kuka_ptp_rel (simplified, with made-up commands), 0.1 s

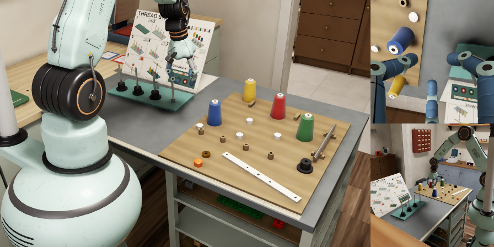R joints -6 23 111 -10 35 -56, 487 26 176, 13 -8 -99, 34 94 -3, 48, tips 0 -32 146, 28 16 147, -28 15 146. Torso joints 317. Base. Camera -457 -629 707, 69 49 -53, 57 -82 -2

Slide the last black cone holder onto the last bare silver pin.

PTP_REL {A1 3.85, A2 0.25, A3 -0.12, A4 2.11, A5 0.17, A6 -6.01}
GRIP(48.4)
